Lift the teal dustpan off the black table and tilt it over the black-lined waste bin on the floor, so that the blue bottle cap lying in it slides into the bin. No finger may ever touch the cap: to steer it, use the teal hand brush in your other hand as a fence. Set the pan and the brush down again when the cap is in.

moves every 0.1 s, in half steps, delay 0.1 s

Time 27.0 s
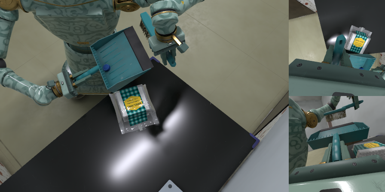C562 R447738404589476538539500408022e336752423 L525701391516599494408512462021e555666453

hold
hold
hold
R499498502
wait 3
R502494501500500500500 L503504504501500503500
R504490502500500504500 L508512506
R507484504497500510500 L518526509499500506500
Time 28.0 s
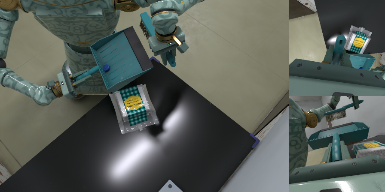C562 R447738404590476538539500408022e336752422 L525701391516599493408512462021e555666453

R510480503493500514500 L524538510500500509500
R516472504489500521500 L529554513499500511500
R521468506488500528500 L531564514498498513500
R528462512487500529500 L532568516499498511500
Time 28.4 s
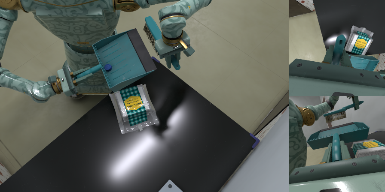C562 R449735405592491538538501408022e334745417 L530710393510599491408506462021e560676457

R533462514487500529500 L530566515501500507500
R538460517487498529500 L525564513500500504500
R542460519486498531500 L522560513
R547460522486498531500 L522558513501498503500
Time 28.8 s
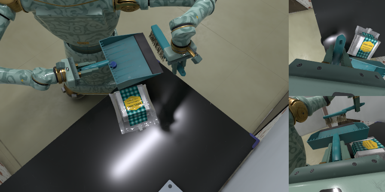C562 R456728407591518538538501408022e336725404 L536725395505599489407500462021e564692463

R553462524487500529500 L523554512500498504500
R559464525487500529500e580368471 L525552513500500509500
R564466528486500531500e592368486 L528552516499500511500e498560535
R570470531486500531500e605380501 L532550516497500514500e493568541
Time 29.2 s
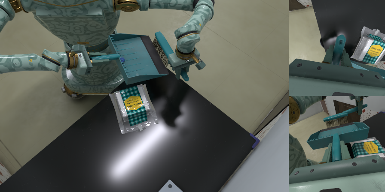C562 R467721412583544535539500408022e349697395 L541737397502599488408497462021e564705469

R573472532486500531500e614396515 L536550518496498516500e486570540
R577476534487500529500e621414527 L536550518495498520500e481574542
R581478534487500529500e623428540 L537550519493498523500e476574539
R580482536486500527500e623444549 L535546520492500525500e472570533
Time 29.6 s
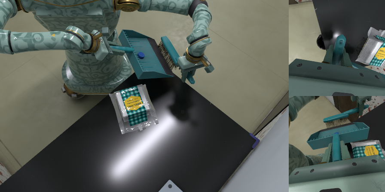C562 R483717418568568529539501408022e373673397 L548748400490598483409484462021e561720477

R573486532488500523500e612462554 L531540518493500523500e474556525
R555488523492500516500e585478545 L523528512494498517500e480538517
R535492515495500509500e552490531 L514516507497498510500e488520510
R514494507e524498514 L504504504e496506504
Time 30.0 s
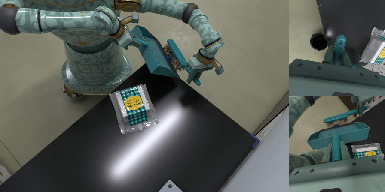C562 R498714425552582523539501408022e396664408 L554757403474594476413467464021e556733483

Re507502504 Le501498503
R497496501501500498500 L499496502502500501500
hold
hold
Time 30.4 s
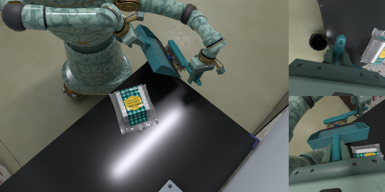C562 R500714426551583522539501408022e399663410 L555758404473593476413466464021e555734483

L503500504
L507504504
L514510507
L519512512
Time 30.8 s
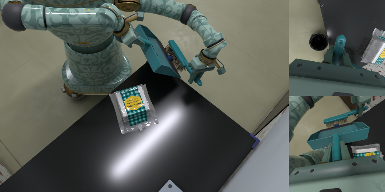C562 R500714426551583522539501408022e399663410 L556759404473593476413465464021e555735483

L524514514
L529514514
L529510514
L529508514
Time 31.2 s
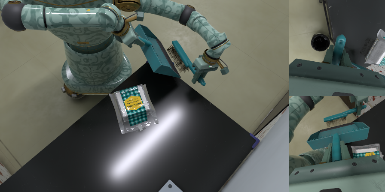C562 R500714426551583522539501408022e399663410 L561762406473593476413465464021e553737484

L523506512
R499498502500500500500 L516502508
L508500506
hold
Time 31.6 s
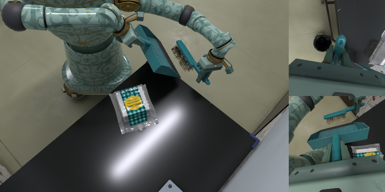C562 R500714426550584522539501408022e399663410 L566764408473593476413465464021e553738484

hold
hold
hold
hold
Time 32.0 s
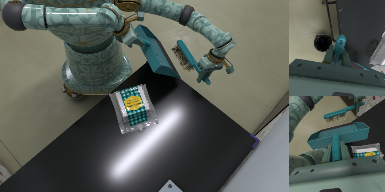C562 R500714426550584522539501408022e399663410 L567764409473593476413466464021e553738484

hold
hold
hold
hold
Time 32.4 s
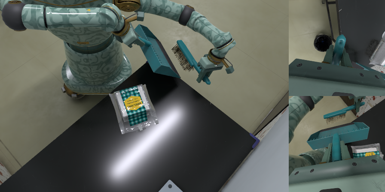C562 R500714426550584522539501408022e399663410 L567764409473593476413466464021e553738484

hold
hold
hold
hold
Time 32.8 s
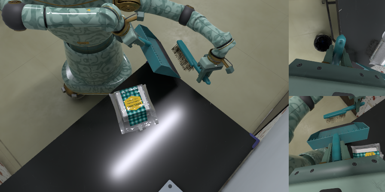C562 R500714426550584522539501408022e399663410 L567764409473593476413466464021e553738484

hold
hold
hold
R496496496499502497500 L500494500502498501500
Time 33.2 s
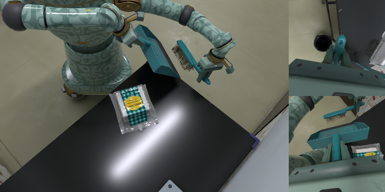C562 R500714426550584522539501408022e399663410 L567764409473593476413466464021e553738484

R491496487500504496500 L502492501
R480496472504506493500 L505488498503494499500
R471496461505508491500 L508484497503490499500
R459496444505510487500 L513476493504484497500
